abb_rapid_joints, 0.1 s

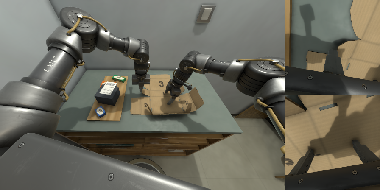R joints 94 9 -105 73 -67 16 52, 578 -48 16, -6 21 -98, -96 -27 0, 96. L joints 108 12 -124 88 -61 19 1, 569 144 50, 0 1 -100, 28 -96 -1, 0. Torso joints 719. Base. Head 14 49. Camera 122 21 532, 64 16 -76, 25 -97 0
T_ROB_R: MoveAbsJ [93.8,8.8,-105.2,73.4,-67.3,15.7,51.6], vmax, fine, tool0;
T_ROB_R: g_MoveTo 95.7;
T_ROB_L: MoveAbsJ [108.5,11.7,-124.0,87.6,-61.4,19.3,1.4], vmax, fine, tool0;
T_ROB_L: g_MoveTo 0.0;
Set_torso [719.3];
Set_base [0.0,0.0,0.0];
Set_head [14.2,49.2];

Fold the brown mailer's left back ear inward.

T_ROB_R: MoveAbsJ [92.7,8.7,-105.6,72.6,-66.4,15.7,50.8], vmax, fine, tool0;
T_ROB_R: g_MoveTo 96.3;
T_ROB_L: MoveAbsJ [108.8,9.3,-123.2,84.6,-61.6,21.2,1.3], vmax, fine, tool0;
Set_torso [718.2];
Set_head [14.1,49.2];
